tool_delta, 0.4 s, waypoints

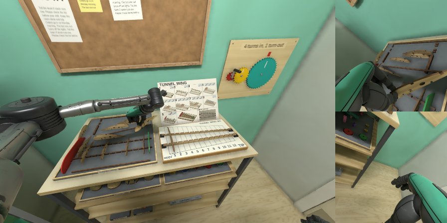R 488 583 55, 0 100 0, 27 0 96, 96, tips 15 -12 123, 21 106 124, 4 106 125, -13 107 122, -28 104 102. L -156 377 446, -12 99 4, 89 12 -45, 0, tips 15 -38 124, 16 -53 126, 6 -45 65, -10 -42 57, -22 -41 52. Base. Head 15 30. Camera 1374, -1 56 83, 100 2 0

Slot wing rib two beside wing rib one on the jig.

R500500500t500500500i500500500r500500500 L533645479500491442500t501493498i501507497m500500500r500500500l501501501
